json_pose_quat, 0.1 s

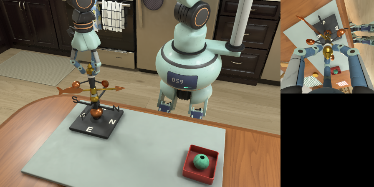R 398 -285 267, 1 0 -100, -58 81 -1, 31, tips 0 -23 146, 21 12 147, -21 12 147. Base. Camera 1069 143 720, -76 -27 -59, -33 94 -1
{"arm": {"position": [0.398, -0.285, 0.267], "rotation": [0.002, -0.307, 0.952, -0.002], "gripper": 0.031, "thumb": [0.000, -0.023, 0.146], "index": [0.021, 0.012, 0.147], "middle": [-0.021, 0.012, 0.147]}, "base": [0.000, 0.000, 0.000]}

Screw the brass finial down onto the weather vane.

{"arm": {"rotation": [0.002, -0.325, 0.946, -0.001], "index": [0.020, 0.011, 0.147]}}
